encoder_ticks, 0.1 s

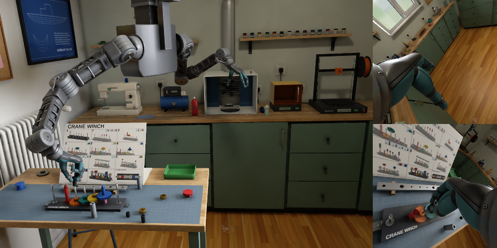R joints -47 50 38 67 99 -91 -133, 110 -656 125, 0 0 -100, 16 99 0, 5, tips 15 38 123, 24 58 125, 5 57 125, -10 43 55. L joints -39 28 50 144 56 -82 -1, 303 439 354, 0 0 -100, -100 0 0, 96, tips 15 12 123, 21 -106 124, 4 -106 125, -13 -107 122. Torso joints 568. Base. Camera 1159 -1285 660, -57 77 -28, 81 58 -5
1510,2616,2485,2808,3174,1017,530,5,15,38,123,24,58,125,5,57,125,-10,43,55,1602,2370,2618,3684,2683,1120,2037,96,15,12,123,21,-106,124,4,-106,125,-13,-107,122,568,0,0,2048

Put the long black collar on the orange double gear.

1557,2636,2450,2737,3191,981,500,0,17,51,118,22,50,122,6,52,122,-10,43,55,1602,2370,2618,3684,2683,1120,2037,96,15,12,123,21,-106,124,4,-106,125,-13,-107,122,568,0,0,2048
